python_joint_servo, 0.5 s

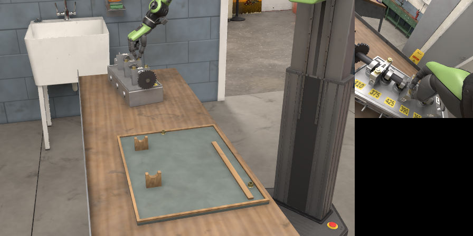R joints -59 97 80 -7 118, 368 -623 1021, -1 -3 -100, 89 -45 0, 0, tips 8 39 124, 22 57 126, 7 45 70, -11 42 62. Torso joints 907. Base. Camera 1548 728 1562, -66 -62 -43, -68 73 -1
arm.servo_j([-1.023, 1.690, 1.397, -0.121, 2.060])
arm.gripper.move(0.000)
arm.move_thumb(0.008, 0.039, 0.124)
arm.move_index(0.022, 0.057, 0.126)
arm.move_middle(0.007, 0.045, 0.070)
arm.move_ring(-0.011, 0.042, 0.062)
torso.move(0.907)
base.move(0.000, 0.000, 0.000)

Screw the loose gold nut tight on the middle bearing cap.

arm.servo_j([-1.023, 1.687, 1.396, -0.121, 2.059])
arm.move_thumb(0.018, 0.039, 0.123)
arm.move_index(0.016, 0.055, 0.124)
arm.move_middle(0.007, 0.045, 0.069)
